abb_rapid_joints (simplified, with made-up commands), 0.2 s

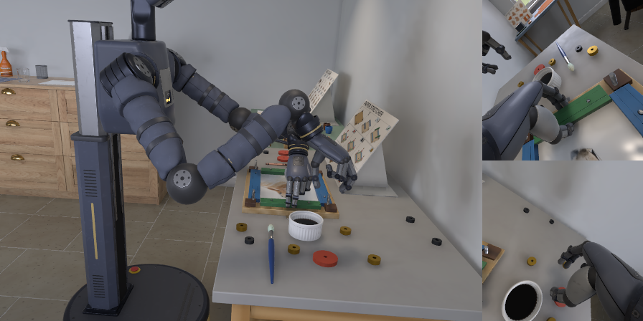R joints 39 33 -17 102 26 -96 29, 601 -300 153, 0 0 -100, 98 -18 0, 46, tips 15 17 124, 24 78 126, 6 78 125, -10 40 66, -21 39 60. L joints 55 1 -61 67 70 -67 -38, 521 -143 36, -2 -4 -100, -1 100 -4, 31, tips 16 -23 124, 24 -69 125, 7 -69 125, -11 -43 56, -22 -42 51. Torso joints 620. Base. Camera 420 -1220 501, -5 95 -31, 100 6 4
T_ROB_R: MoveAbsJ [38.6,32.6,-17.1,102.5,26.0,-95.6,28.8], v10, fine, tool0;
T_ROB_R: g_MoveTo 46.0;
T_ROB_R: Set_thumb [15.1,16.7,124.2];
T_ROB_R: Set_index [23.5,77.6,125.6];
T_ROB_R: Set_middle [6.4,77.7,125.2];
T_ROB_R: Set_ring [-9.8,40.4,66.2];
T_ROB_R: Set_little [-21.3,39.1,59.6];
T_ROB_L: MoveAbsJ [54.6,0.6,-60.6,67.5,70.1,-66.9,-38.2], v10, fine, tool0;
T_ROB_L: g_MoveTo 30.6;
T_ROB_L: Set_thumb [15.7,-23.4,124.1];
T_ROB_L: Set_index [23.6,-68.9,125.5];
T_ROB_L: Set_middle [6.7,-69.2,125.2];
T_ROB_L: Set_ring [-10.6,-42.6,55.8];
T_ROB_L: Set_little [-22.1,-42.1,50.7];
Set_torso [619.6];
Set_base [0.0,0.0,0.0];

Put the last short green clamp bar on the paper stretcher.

T_ROB_R: g_MoveTo 45.9;
T_ROB_R: Set_thumb [15.4,16.6,123.9];
T_ROB_R: Set_index [23.4,77.3,126.1];
T_ROB_R: Set_middle [5.7,77.7,124.9];
T_ROB_R: Set_ring [-9.8,40.3,66.2];
T_ROB_R: Set_little [-20.7,39.4,59.8];
T_ROB_L: MoveAbsJ [54.6,0.6,-60.7,67.5,70.1,-66.8,-38.2], v10, fine, tool0;
T_ROB_L: g_MoveTo 16.2;
T_ROB_L: Set_thumb [16.7,-33.4,122.1];
T_ROB_L: Set_index [23.6,-63.9,124.5];
T_ROB_L: Set_middle [5.7,-64.2,123.1];
T_ROB_L: Set_ring [-10.8,-42.8,55.6];
T_ROB_L: Set_little [-21.7,-42.1,50.6];
